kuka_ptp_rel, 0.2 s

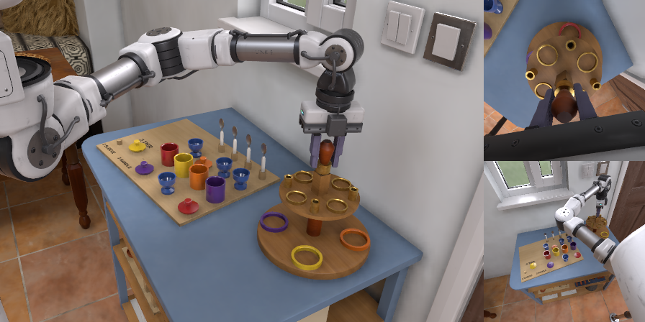R joints -25 96 81 94 -96 -98 57, 732 -206 206, 0 0 -100, 80 -60 0, 31. Torso joints 613. Base. Camera 96 -630 644, 59 62 -51, 73 -68 3

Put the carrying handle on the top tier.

PTP_REL {A1 0.12, A2 -0.65, A3 -0.58, A4 -0.02, A5 0.64, A6 -0.66, A7 22.42}
GRIP(22.5)
